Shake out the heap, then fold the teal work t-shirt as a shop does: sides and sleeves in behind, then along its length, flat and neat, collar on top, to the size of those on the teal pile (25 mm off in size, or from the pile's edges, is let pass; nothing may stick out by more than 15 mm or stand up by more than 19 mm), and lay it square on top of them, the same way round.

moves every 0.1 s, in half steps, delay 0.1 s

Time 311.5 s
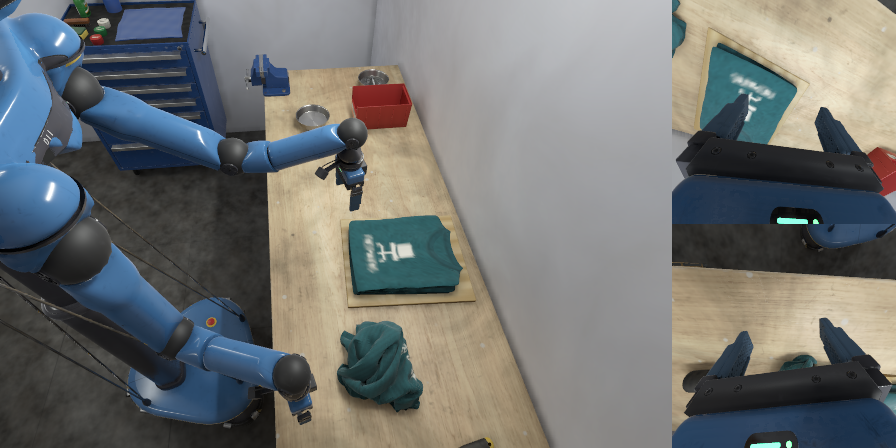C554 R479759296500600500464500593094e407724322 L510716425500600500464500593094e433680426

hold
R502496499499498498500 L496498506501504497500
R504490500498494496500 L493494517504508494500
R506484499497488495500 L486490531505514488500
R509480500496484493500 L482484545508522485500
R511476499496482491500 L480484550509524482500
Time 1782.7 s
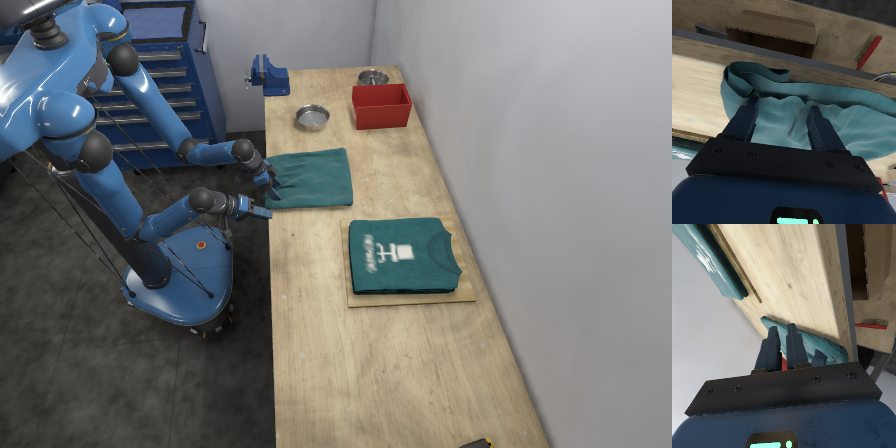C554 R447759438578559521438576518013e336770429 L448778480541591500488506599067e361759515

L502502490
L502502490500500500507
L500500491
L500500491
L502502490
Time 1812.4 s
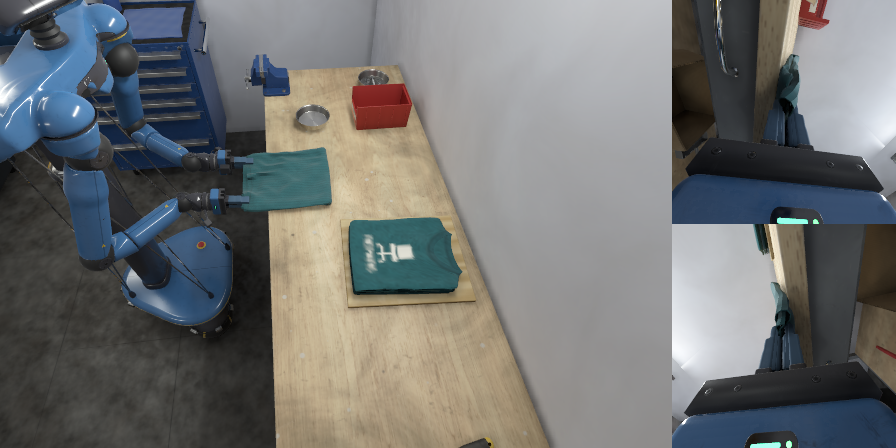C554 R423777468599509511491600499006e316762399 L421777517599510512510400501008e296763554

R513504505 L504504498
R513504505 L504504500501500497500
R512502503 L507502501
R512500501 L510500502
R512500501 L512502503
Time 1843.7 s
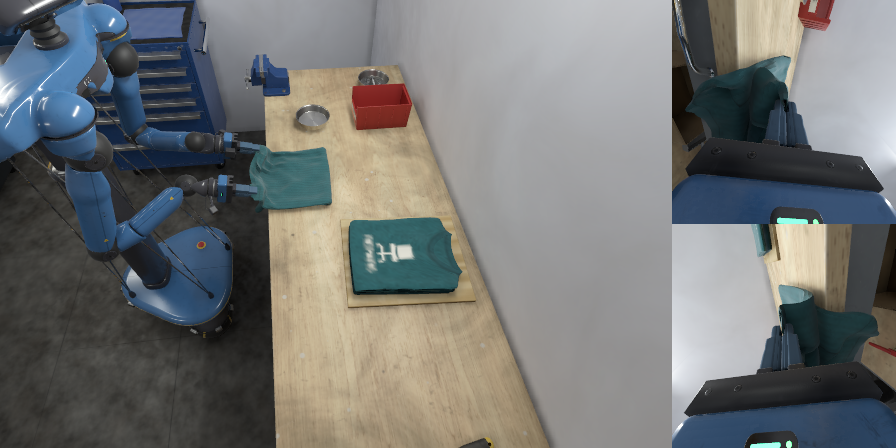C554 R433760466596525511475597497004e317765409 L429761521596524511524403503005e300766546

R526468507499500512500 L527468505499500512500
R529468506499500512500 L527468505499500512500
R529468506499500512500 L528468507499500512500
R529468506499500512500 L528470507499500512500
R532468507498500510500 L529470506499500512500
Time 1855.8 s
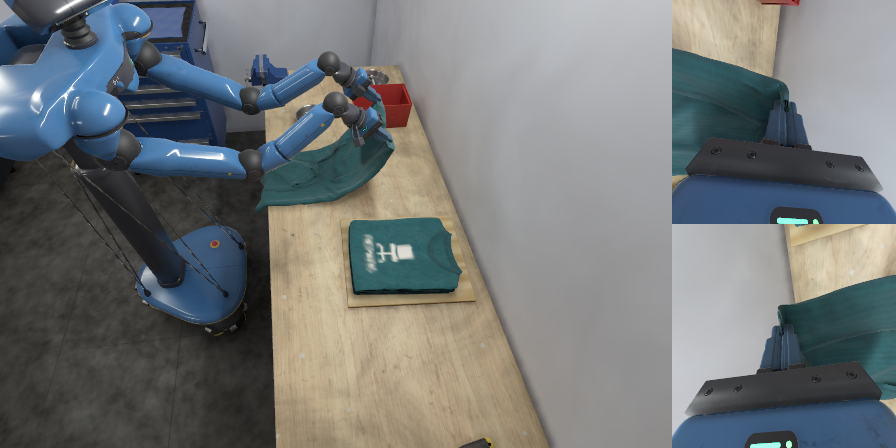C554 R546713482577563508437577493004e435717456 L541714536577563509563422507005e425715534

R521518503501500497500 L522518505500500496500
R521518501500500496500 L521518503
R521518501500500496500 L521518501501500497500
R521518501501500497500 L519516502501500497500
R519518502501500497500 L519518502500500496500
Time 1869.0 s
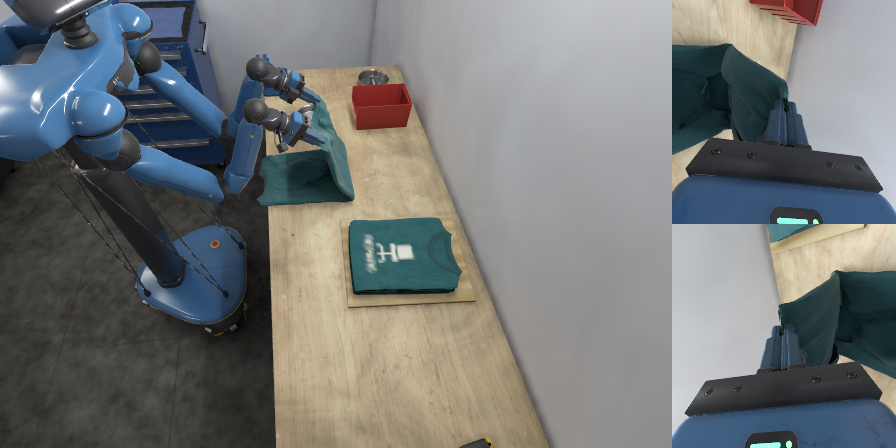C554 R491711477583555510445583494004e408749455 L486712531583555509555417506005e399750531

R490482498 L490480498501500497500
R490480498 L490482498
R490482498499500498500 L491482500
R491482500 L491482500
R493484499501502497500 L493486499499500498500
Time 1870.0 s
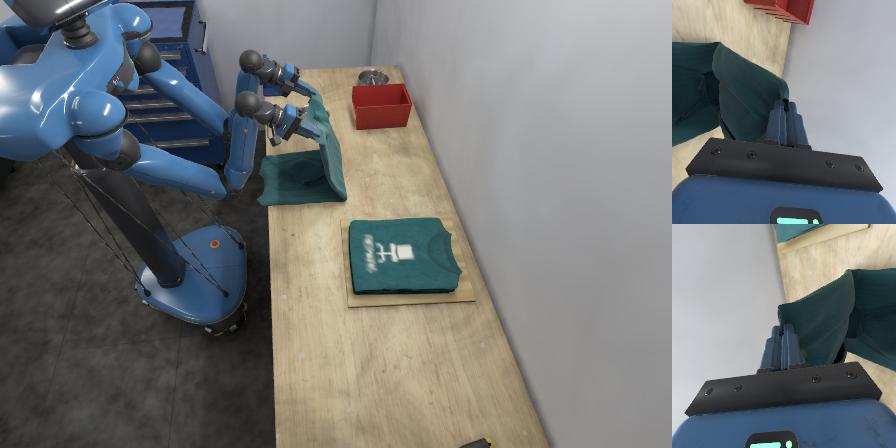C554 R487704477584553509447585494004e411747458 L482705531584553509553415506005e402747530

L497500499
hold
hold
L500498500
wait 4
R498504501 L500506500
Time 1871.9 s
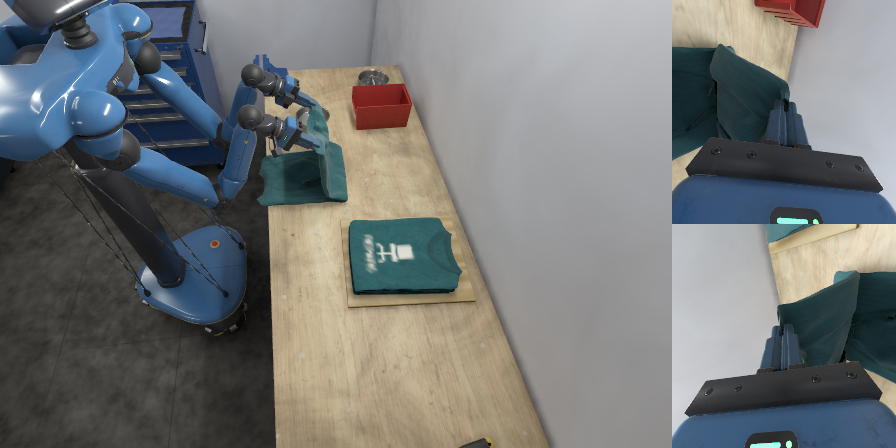C554 R487716477584553510447585494004e402754453 L482717531584553510553415506005e392754531

R497524499 L495526498502500499500
R495526498499500498500 L495524498501500497500
R493526499 L493524499
R488524499501500497500 L490524498
R488524499 L488524499501500497500
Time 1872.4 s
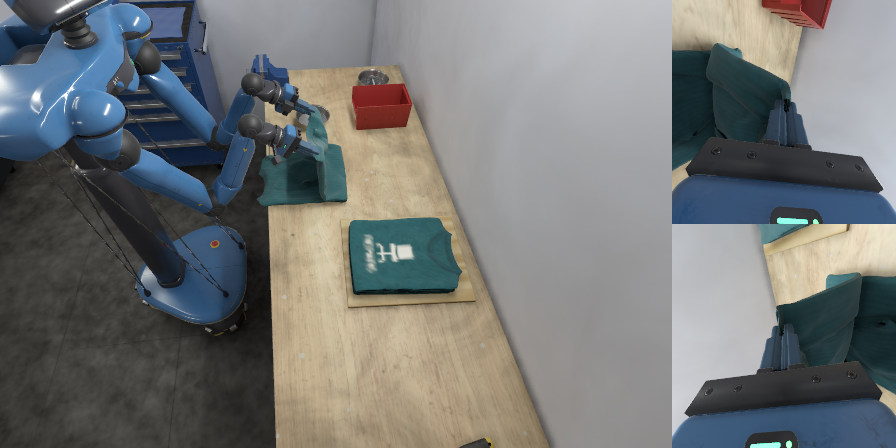C554 R486724477585552510448585494004e396758450 L481724531585552510552415506005e385759531

R488524499 L488526499
R486522498501500497500 L486524498
R484524499 L486524498499500498500
R484522499 L486522498
R488518499499500498500 L487518500501500497500
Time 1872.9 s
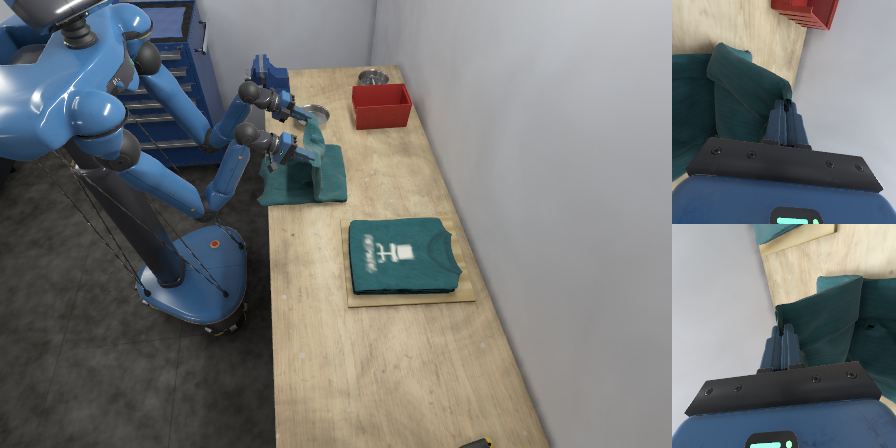C554 R482730476586551510449586494004e388763447 L477731530586551510550414506005e377763532

R490514498 L489514501
hold
hold
hold
hold
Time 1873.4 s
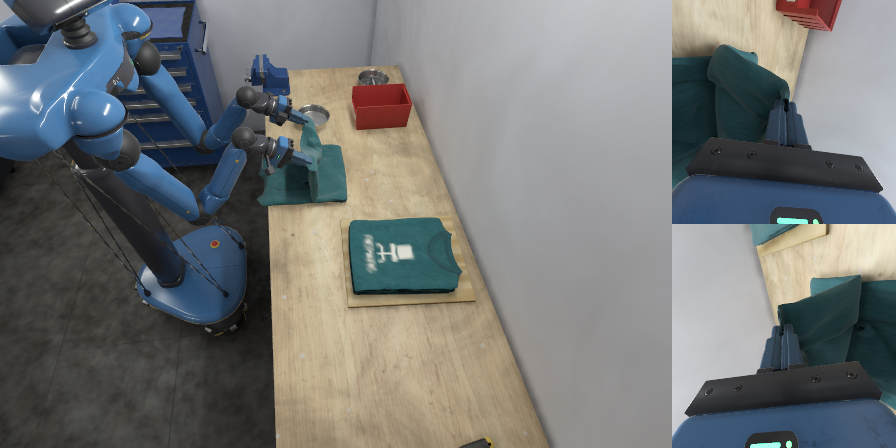C554 R480733476586550510450586494004e384764445 L475734530586550511549413505005e372764532

hold
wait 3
R496496497 L496496497
R491492495501500497500 L491490495
R485488492 L485486492499502498500
R480484492501500497500 L480484490
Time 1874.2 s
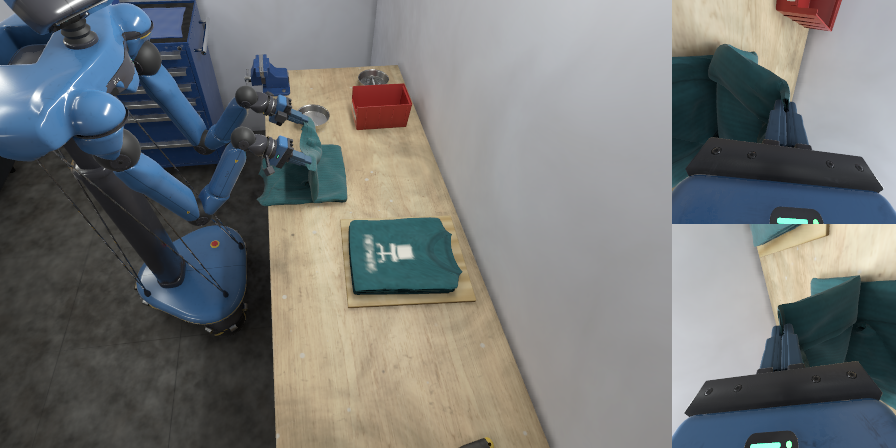C554 R480733476586550510451587494004e384764445 L475733530586550511549413505005e372764532

R480486490 L480486490499500498500
R480490490501500497500 L480488490500500496500
R480492490 L479492493
R479494493500500496500 L479496493
R477498494 L478498491499500498500
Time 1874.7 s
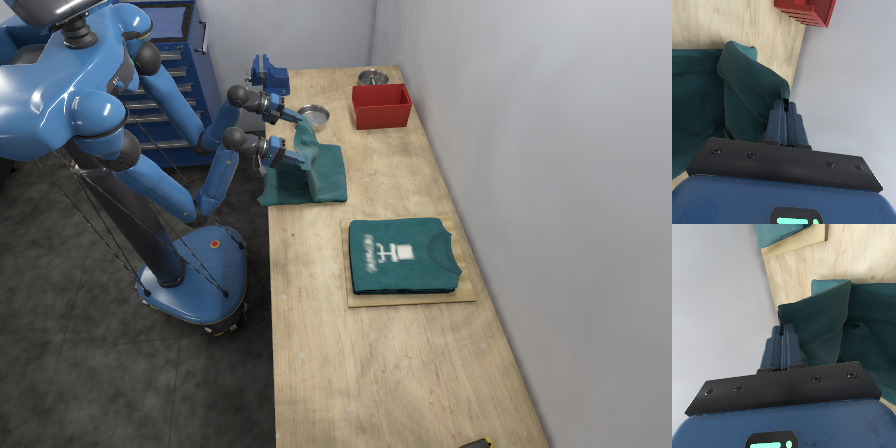C554 R474730473587548510452588495004e381765444 L469730527588547510547412505005e370765531

R477500494500500496500 L476500492500500496500
R477504494 L477504494
R477504494501500497500 L479504494500500496500
R481506494501500497500 L482504495
R487506495 L487504495501500497500
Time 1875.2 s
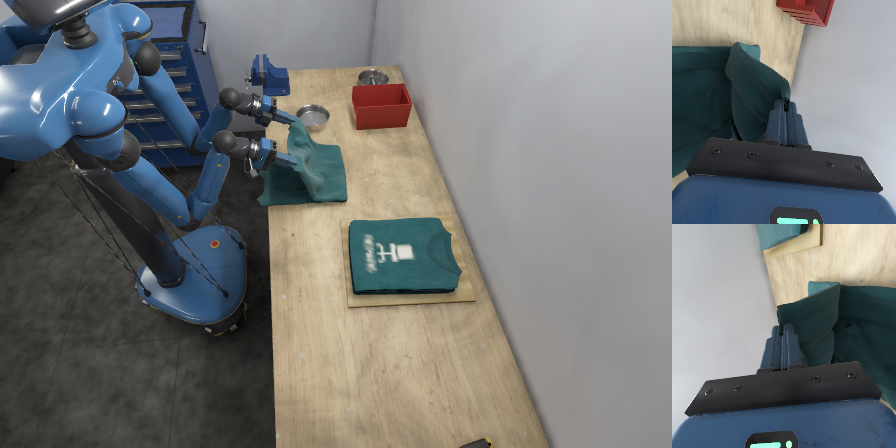C554 R468730471589545511455589495004e374767441 L463731525589545510545411505005e363767532

L492504497
hold
hold
R500500500499500498500
hold
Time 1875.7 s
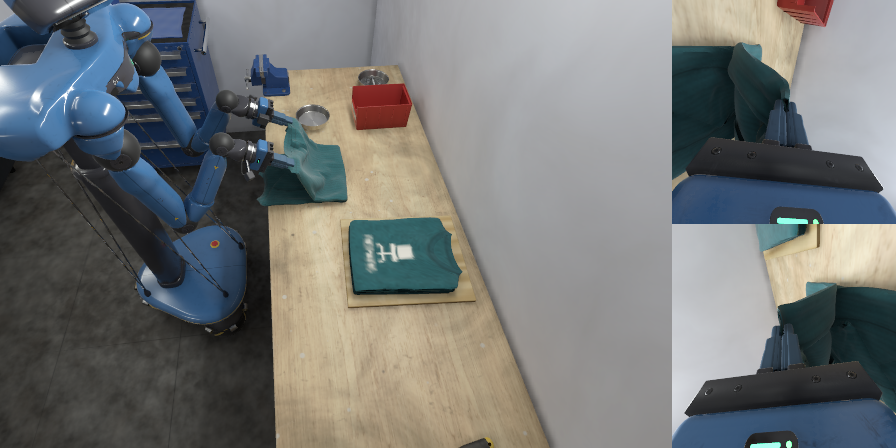C554 R466731470589544511456590495004e372768439 L461731525589544510544410505005e360768532

L500498500
hold
hold
hold
R496504500 L496504500
R491508500501500497500 L491510500501500497500
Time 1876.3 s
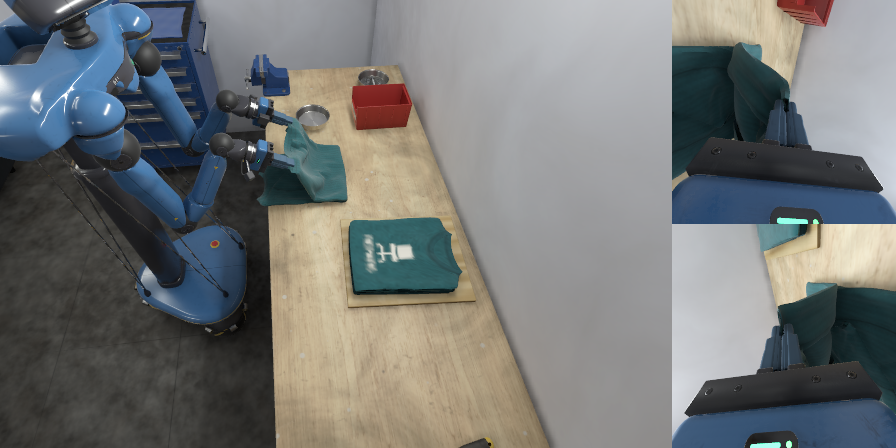C554 R466731470589544511456590495004e371768439 L461731525589544510544410505005e360768532

R486514498502500495500 L486514498500500496500
R481518498502502495500 L483518497499500494500
R481520498501502493500 L481520498501500493500
R484520499499500494500 L482520500502500495500
R484522499499500494500 L484522499500500496500
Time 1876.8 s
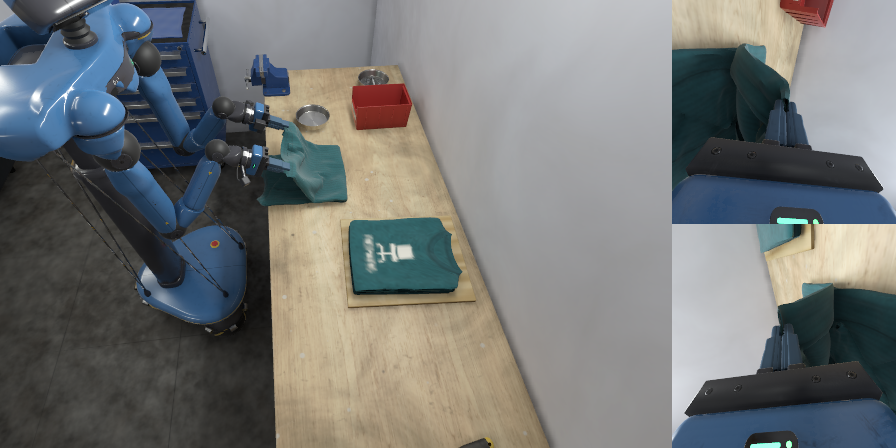C554 R462736470591540510460592496004e363769434 L457736524591540510540408504005e351769534

R484522499502500495500 L483522497499500494500
R483522497502500495500 L483522497501500493500
R481520498500500496500 L484520499502500495500
R482522500499500494500 L482520500502500495500
R484522499501500493500 L484522499501500493500
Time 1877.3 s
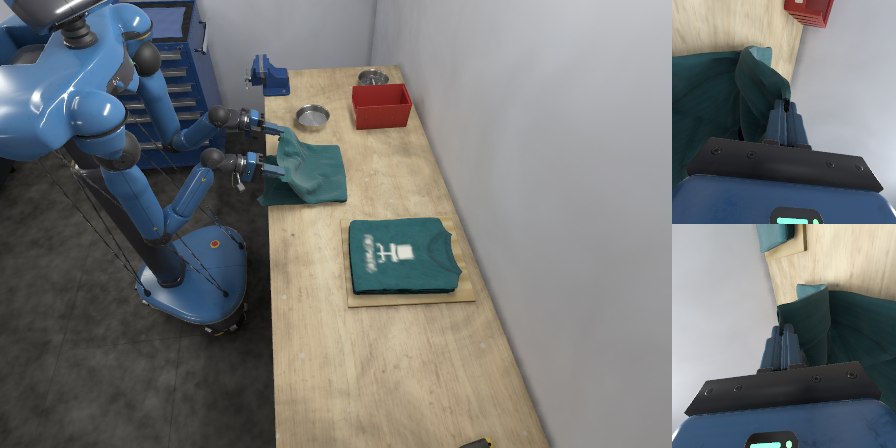C554 R457742470593535510465594496004e352770427 L453742524593535511535407504005e339770538

R484522499502500495500 L484524499499500494500
R484522499502500495500 L484524499500500496500
R484524499499500494500 L484522499502500495500
R484524499499500494500 L484522499502500495500
R485522501502500495500 L484522499499500494500
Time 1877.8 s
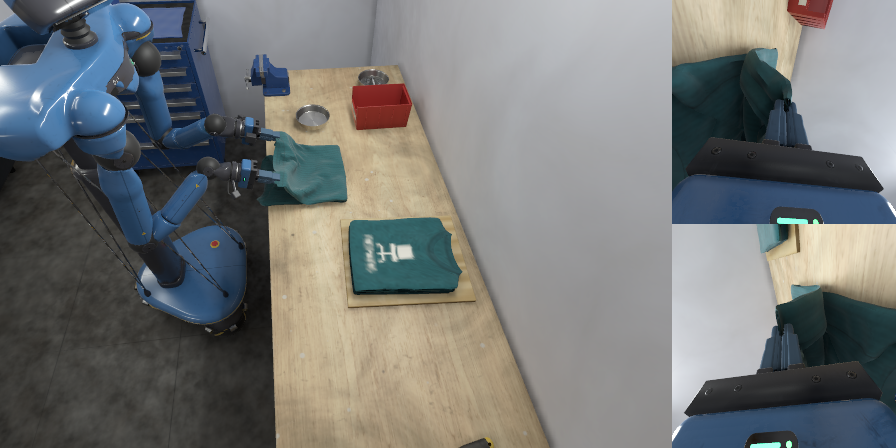C554 R453748470595530510470595497004e343768419 L448749524595530511530405503005e328768543

R485522501502500495500 L485522501499500494500
R485522501500500496500 L485522501502500495500
R484524499500500496500 L487522500502500495500
R485524501500500496500 L487524500500500496500
R487522500501500493500 L485524501500500496500
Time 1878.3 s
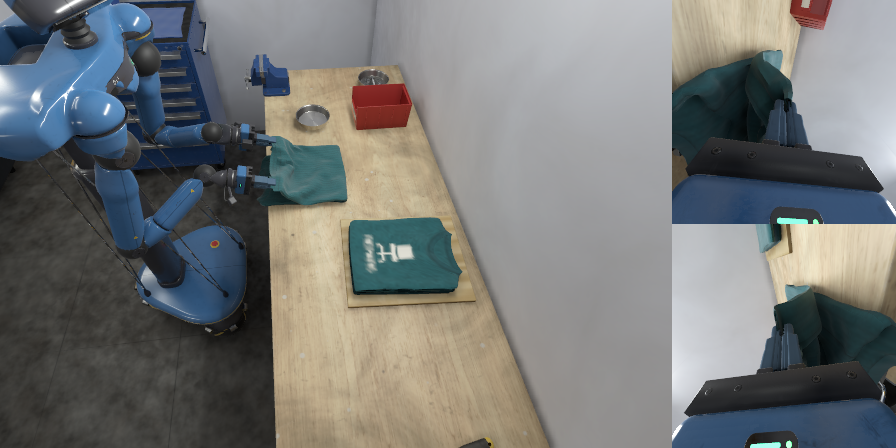C554 R449755470596526510474597497004e338766412 L444755524596526511526403503005e319766547

R487522500 L485522501502500495500
R486524503500500496500 L485524501502500495500
R487524502500500496500 L487524502499500494500
R487524502502500495500 L487524502499500494500
R487524502502500495500 L487524502500500496500
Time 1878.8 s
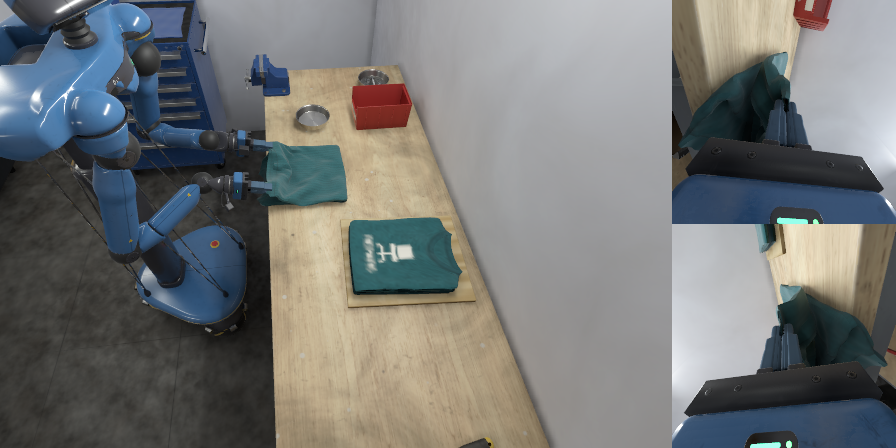C554 R445761470597521511479598498004e335764407 L440762524597521511521402503005e312764551

R487526502499500494500 L487524502502500495500
R489526501499500494500 L487524502502500495500
R490524503500500496500 L490524503500500496500
R492520502501500497500 L492520502500500496500
R494514501501500497500 L494514501
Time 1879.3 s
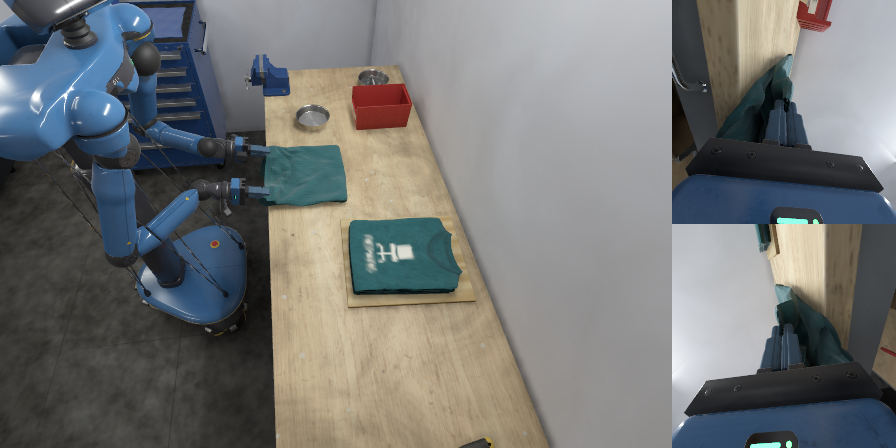C554 R442769471598516511484599498004e334762402 L437769524598516511516401502005e308761554

R496506500
hold
L500500500
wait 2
R500500500
R497502499 L496500497
R495504498 L494502496501500497500
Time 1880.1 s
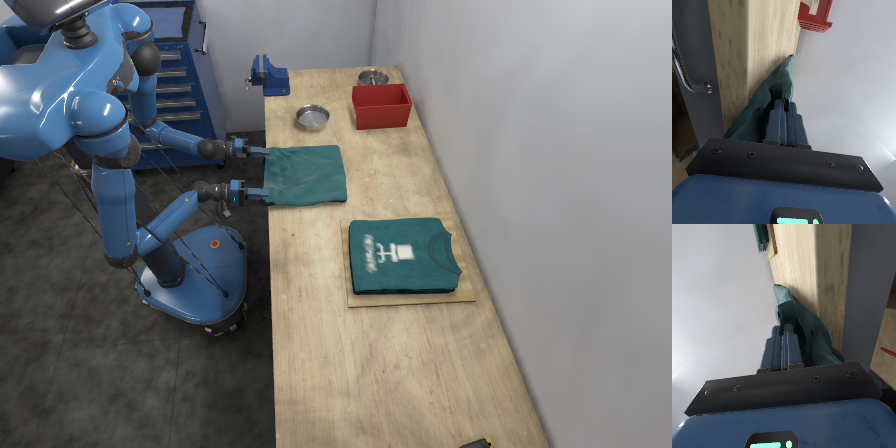C554 R441770470598516511484599499004e334762401 L436770524598516511516401502005e308761555

R495504498499500498500 L493504495
R493504499 L495504494
R493504499 L495504494499500498500
R495504498501500497500 L493504495
R494504496 L493504495
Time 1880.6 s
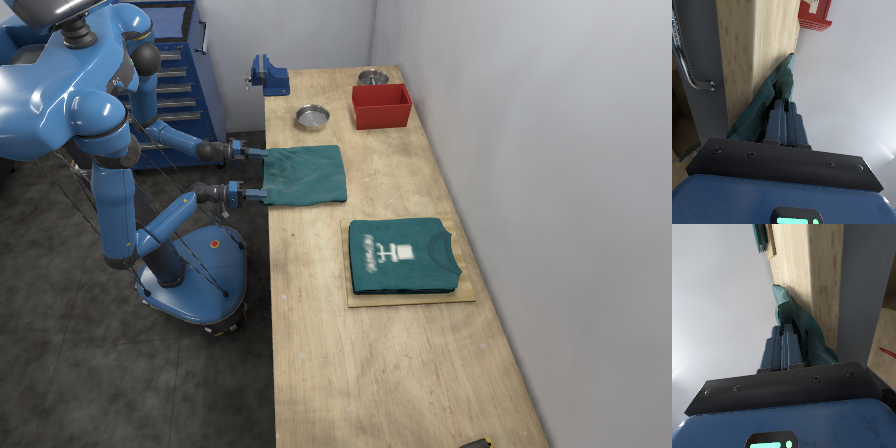C554 R440771470598515511485599498004e334761400 L435771523598515511515401502005e308761557

R492504497 L493504495501500497500
R493504499499498498500 L493504495
R495502498 L496502495
R497502499 L497502495
hold
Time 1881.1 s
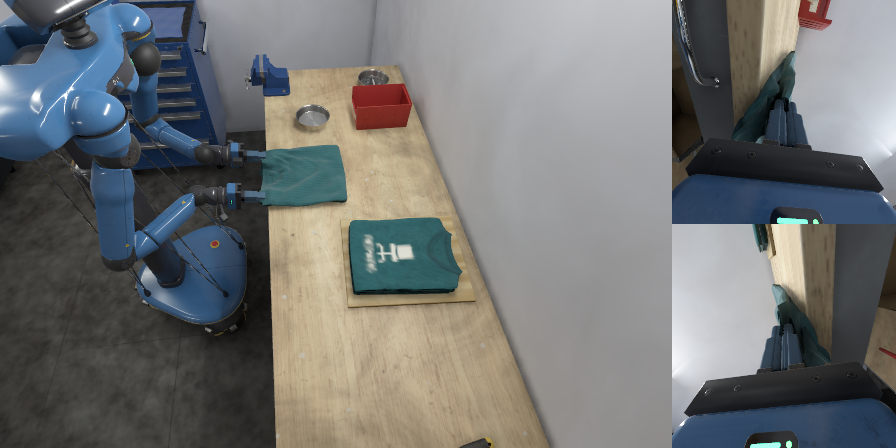C554 R438772469598514511486599498004e334761398 L433772522598514511514401501005e309760559

R498500501
hold
hold
R499500498 L496500502
R496500497 L496500500
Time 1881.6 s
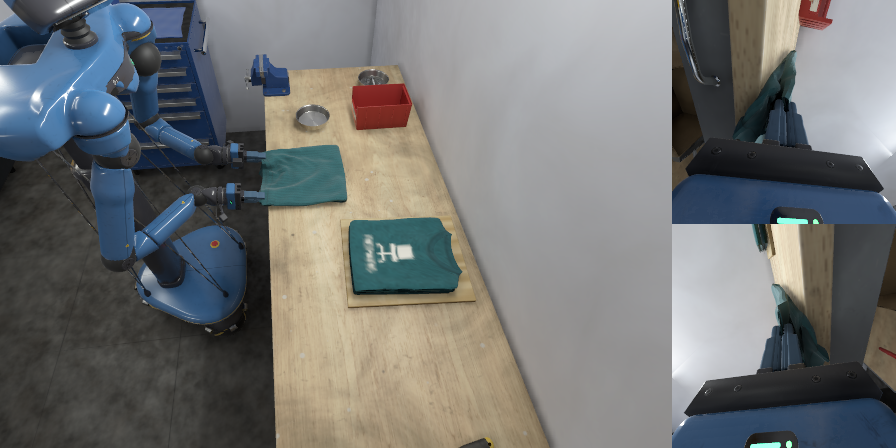C554 R438772470598514512486599498004e334760397 L433773521598514511514401501005e309760560

R492500497 L493500499
R490500498 L491500500
R488500499 L490500498
R488500499 L490500498
R490502498500502500500 L491500500
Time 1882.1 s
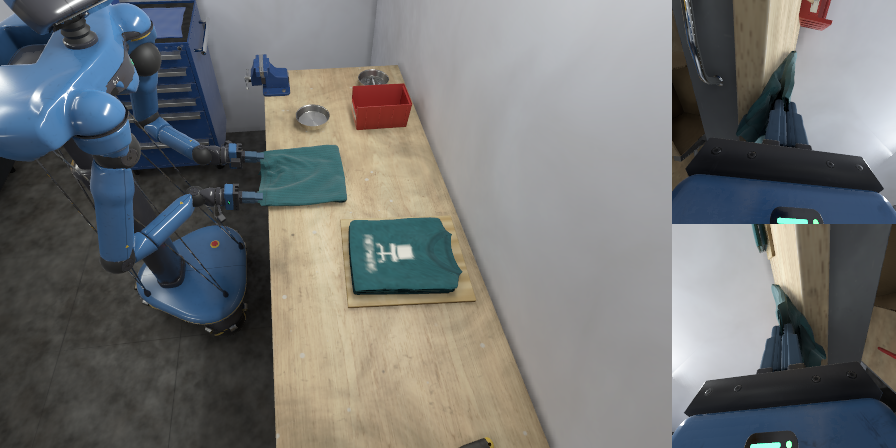C554 R435773469598514512486599498004e335759395 L430773521598514511514401501005e308760562

R490502498 L491500500
R493500499 L493500499
R496500500 L495500498
hold
hold
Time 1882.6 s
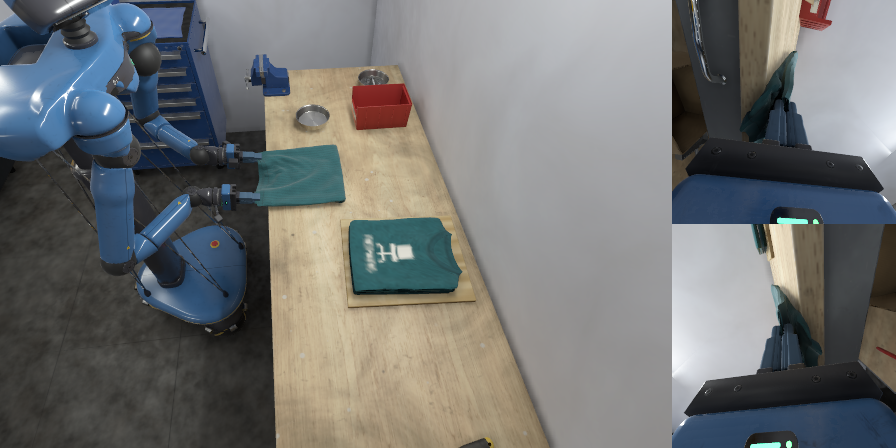C554 R433773469598514511486599498004e336759393 L429773521598514511514401501005e308759564

hold
R504490498501500502500 L504492503498500501500
R508482498 L511484504499500503500
R515474499500498504500 L515476504500500504500
R521468498500498504500 L521470506500500504500
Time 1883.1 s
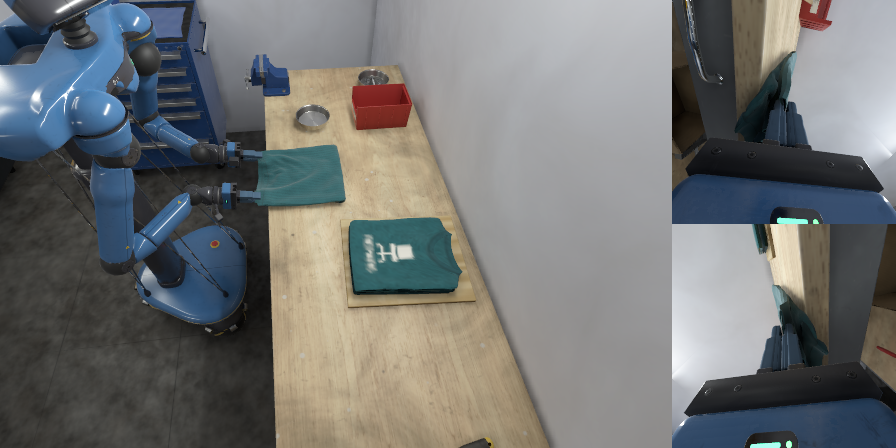C554 R435771469598515511485599498004e335759394 L430771521598515511515401502005e308759562

R524466499500500504500 L523466506500500504500
R526466498498500505500 L525466506499500507500
R527468500499500507500 L525468506499500507500
R526468503501500506500 L527470505498500505500
R529470504499500507500 L527472505499500507500
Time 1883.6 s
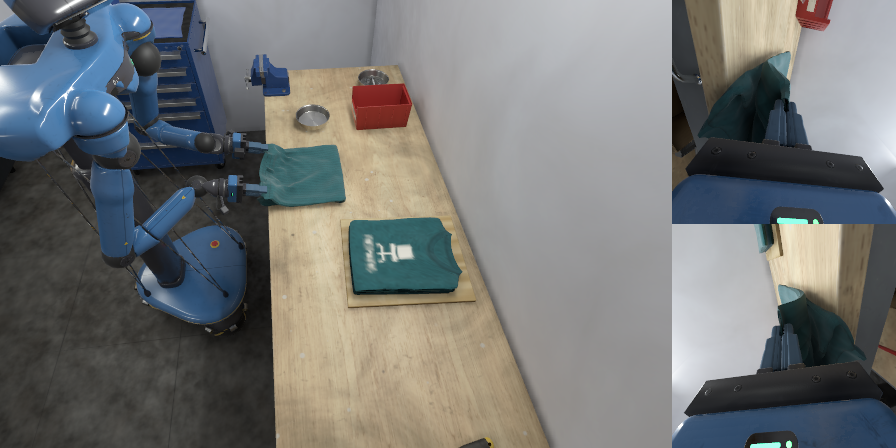C554 R442762468597521511479598498004e332762402 L437762523597521511521402503005e310762555

R529470504499500507500 L529472504499500507500
R529472504499500507500 L531472505499500507500
R531474505499500507500 L531472505501500506500
R531472505499500507500 L531472505501500506500
R531472505499500507500 L531472505499500507500
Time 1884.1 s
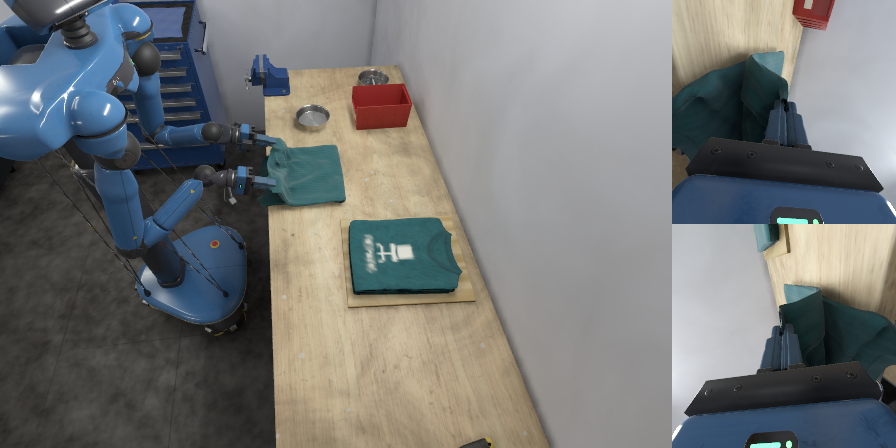C554 R450754470595528511472596497004e337766412 L445755524595528511528404503005e319766547

R531474505499500507500 L530472503499500507500
R531474505499500507500 L530474503499500507500
R531472505499500507500 L531474505499500507500
R531472505499500507500 L531474505499500507500
R533474504500500509500 L531474505500500509500
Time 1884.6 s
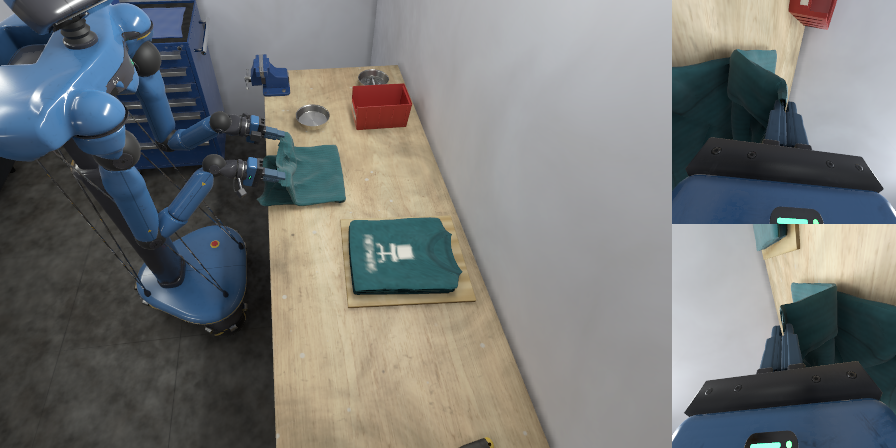C554 R459747471593535511466594496004e348769424 L454747525593534510534406504005e332769540

R533476504500500509500 L531476505498500510500
R531474505499500507500 L533476504498500510500
R530474503499502507500 L533474504499500507500
R531476505500502509500 L531474505499500507500
R533476504498500510500 L531476505500500509500
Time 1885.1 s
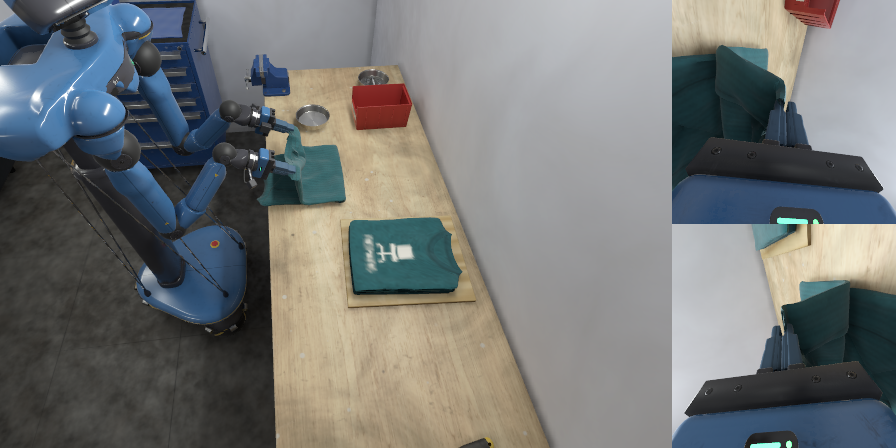C554 R467740472590542510459591496004e363769434 L463740527590542510541409505005e350769535

R533474504497500508500 L533476504500500509500
R531476505499500507500 L531476505499498507500
R526482503501500506500 L525482506499500507500
R519486502500500504500 L517486503
R507492501 L507492501499500503500
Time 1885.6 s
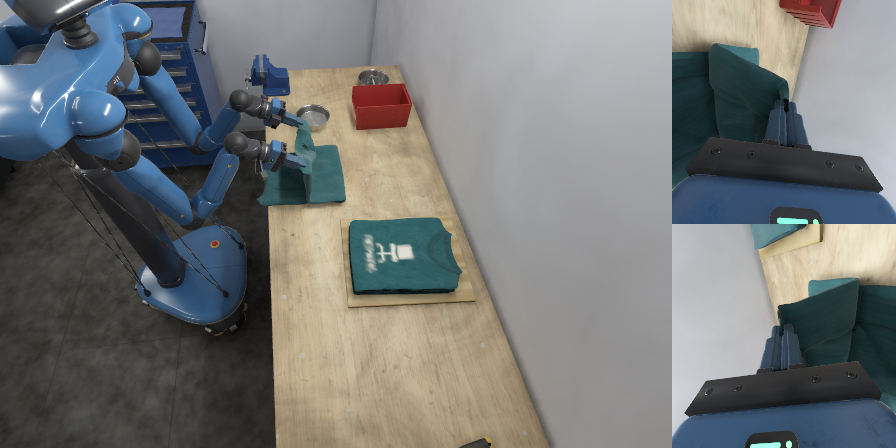C554 R476734473587548510452588495004e378767442 L471735528587548509548412505005e366766532

hold
hold
hold
hold
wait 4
R505494502499500503500 L507492501
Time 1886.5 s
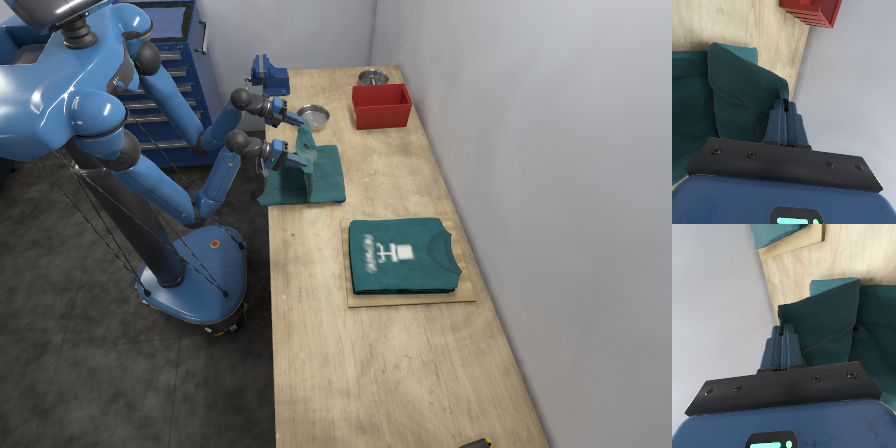C554 R476733473587548510452588495004e380766443 L471734528587549509548413506005e368766532

R512486503 L514486502501500502500
R521478503499500503500 L521478503500500504500
R529472504500500504500 L526474503
R530470503500500504500 L528470502500500504500
R529470504500500504500 L528470502500500504500
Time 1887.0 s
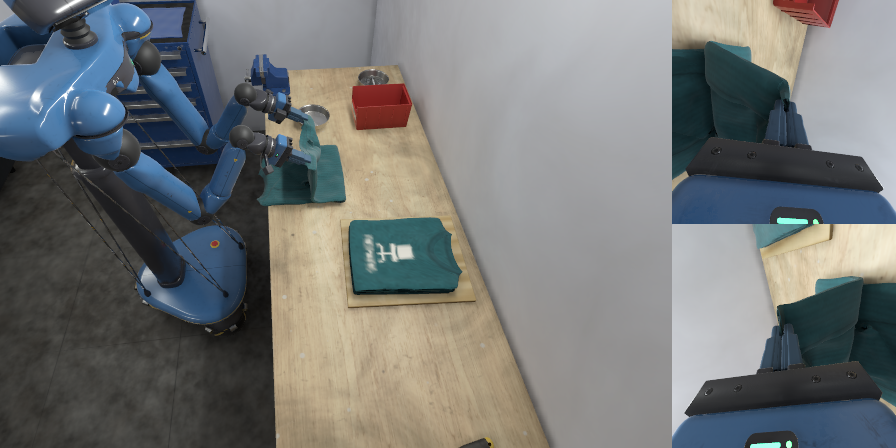C554 R481729474586550510450586494004e387763446 L476730529586550509550413506005e376763531

R527470505500500504500 L529470504500500504500
R527470505500500504500 L529470504500500504500
R529472504 L529470504
R529472504499500503500 L529470504499500503500
R529470504500500504500 L529470504500500504500
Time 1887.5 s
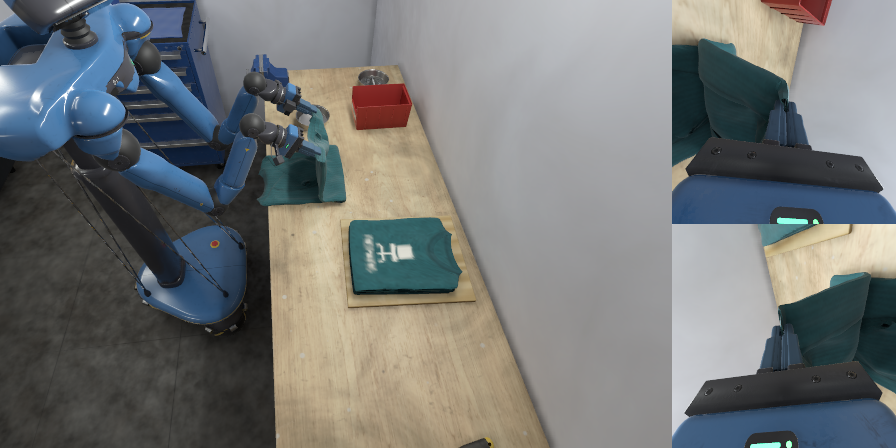C554 R489721475584553510447585494004e400756451 L484722529584553510553415506005e389756530

R529470504500500504500 L529470504500500504500
R529470504500500504500 L529472504500500504500
R529470504499500503500 L529470504
R529468506499500503500 L529466504499500503500
R529466506499500503500 L529464504499500503500
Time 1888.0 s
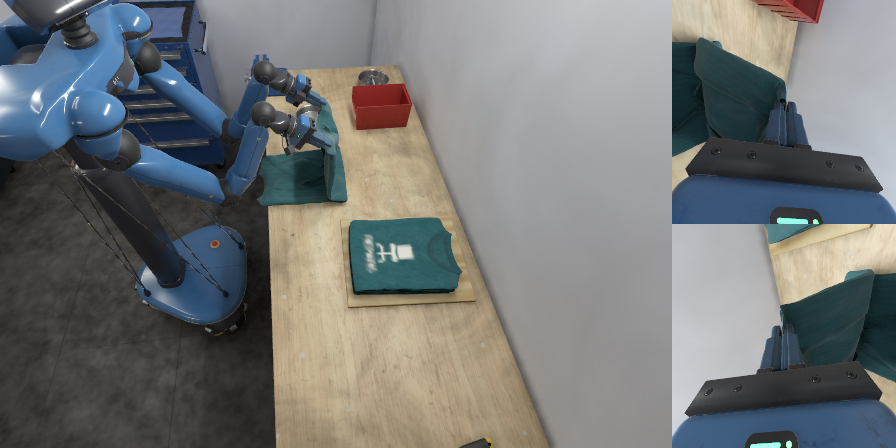C554 R497713476582556509444583494004e411748454 L492714531582556509556417506005e401748530

R529464504 L529464504499500503500
R529464504499500503500 L529466504499500503500
R530466503 L529466504499500503500
R530470503501500502500 L529470506
R531474505501500502500 L531474505501500502500
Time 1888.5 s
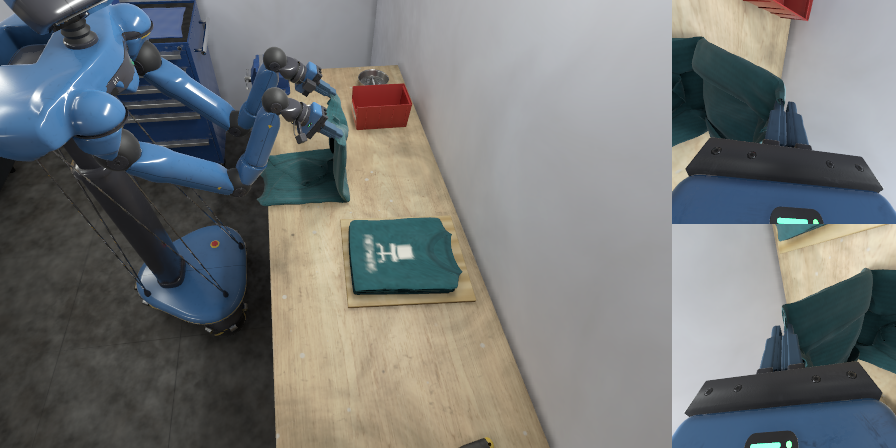C554 R506704478581559509442581493004e421738457 L500704532581558509558419507005e411738530

R531480505499500503500 L531480505501500502500
R533488504499500503500 L533488504499500503500
R536494505501500502500 L536494505499500503500
R538500504501500502500 L538498504499500503500
R539502503499500503500 L538502504499500503500
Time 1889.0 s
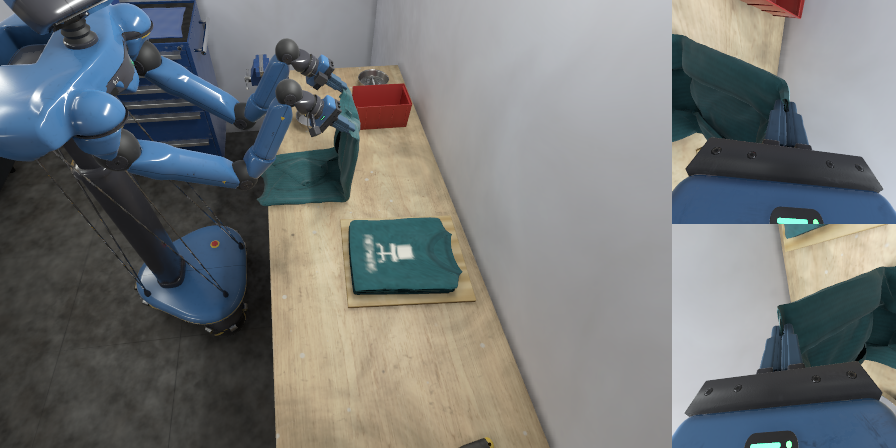C554 R515700479579560509440580493004e427730458 L510700533579560509560420507005e417730531

R540504505499500503500 L540506505
R540504505501500502500 L540506505501500502500
R540508505501498502500 L540506505
R540508505499498503500 L540506505499500503500
R538510504 L538510504
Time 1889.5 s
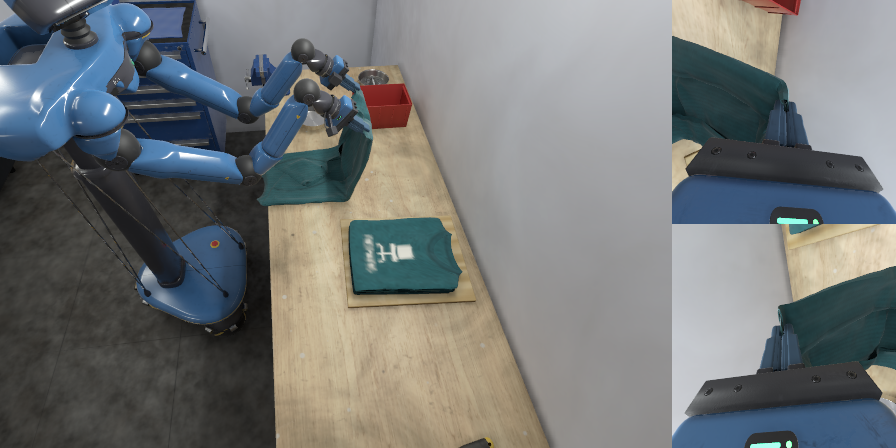C554 R527701480578562509438578493004e431724457 L521702534578562509562421507005e421724532

R535510503 L536512505
R535516503 L533516504
R533520504 L533518504
R533522504 L533524504
R530524503 L532526502
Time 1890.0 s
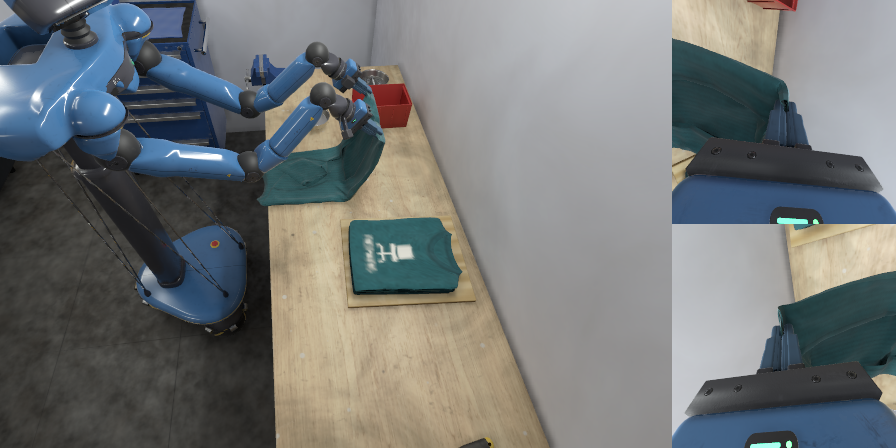C554 R537706481577563509437578492004e434720457 L532706536577563509562422507005e424719533

R524522504 L525520501
R517516503 L516514501
R507506501 L507508501
R500500500
hold
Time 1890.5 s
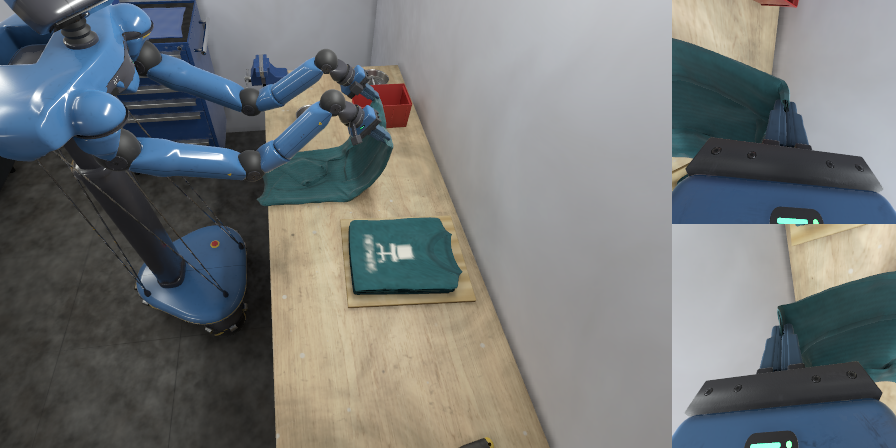C554 R543711482577563509437578492004e435718456 L538711536577563509562422507005e425717534

hold
hold
hold
hold
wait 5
R491498500 L491498500
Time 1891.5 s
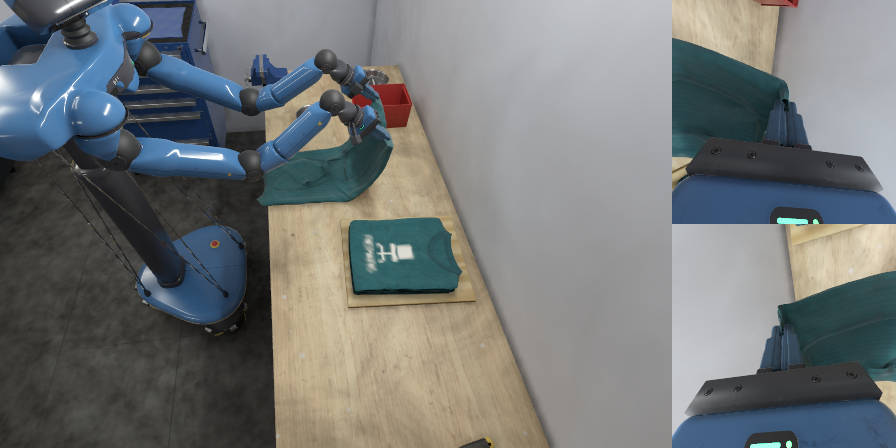C554 R543711482577563509437578492004e435718456 L538711536577563509562422507005e425717534

R483496497 L481496498
R474494497 L472494498
R465494497502502499500 L467492496
R462494496 L464496495502500499500
R464496495500500500500 L464496495
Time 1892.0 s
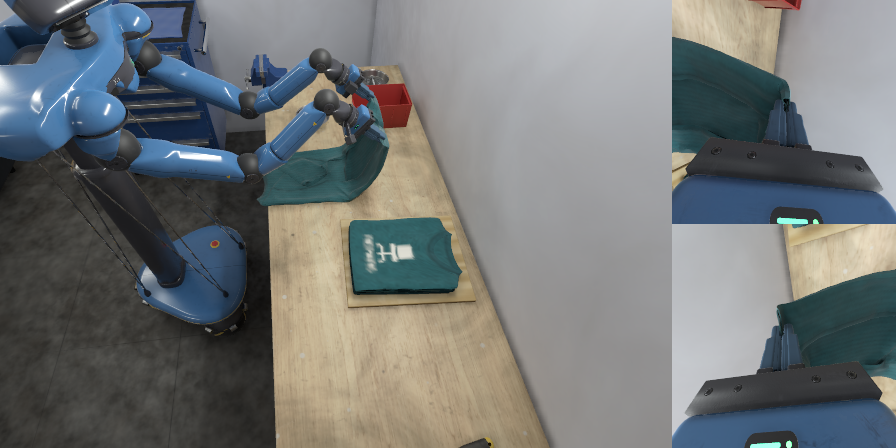C554 R538710482578562509438578493004e433722456 L533710536578563509562422507005e423721534

R464496495 L464496495
R464498495500500500500 L464496495
R464496495 L463498498500500500500
R464496495499500498500 L463498498
R464496495 L464498495
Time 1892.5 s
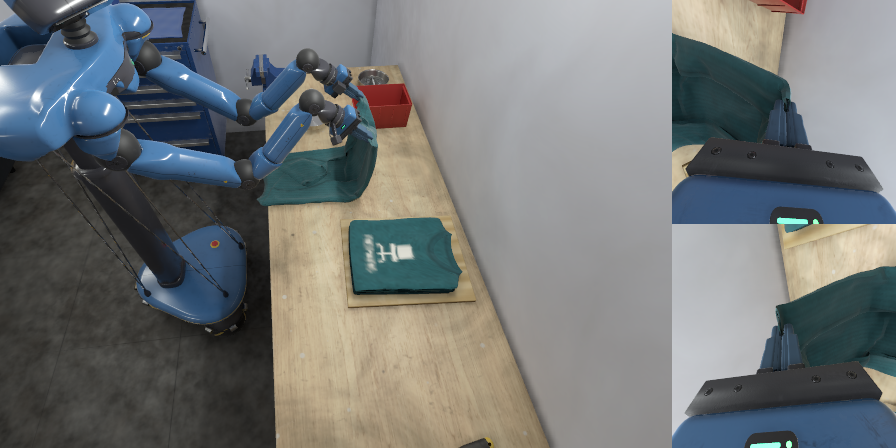C554 R528709480578562509438578493004e428729456 L523710535578562509561421507005e418728533

R462498496 L463498493500500500500
R462498496 L463496493
R464500495500500500500 L464498495499500498500
R465498492501500497500 L464500495
R465500492 L465500492502500499500
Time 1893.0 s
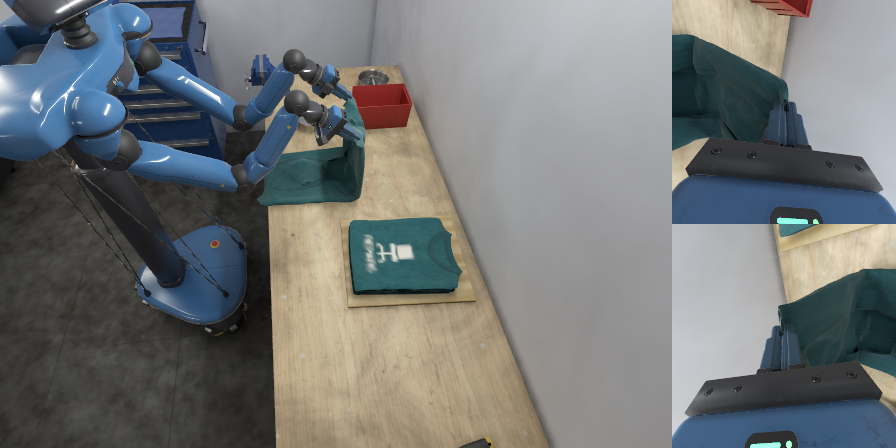C554 R518708479579561509440579493004e424734456 L513709533579561509560420507005e414734532

R464502495499500498500 L465500492501500497500
R464504495501500497500 L465504492501500497500
R465506492501502497500 L464508495501500497500
R465510492501500497500 L464510495501500497500
R466512494501500497500 L466510494
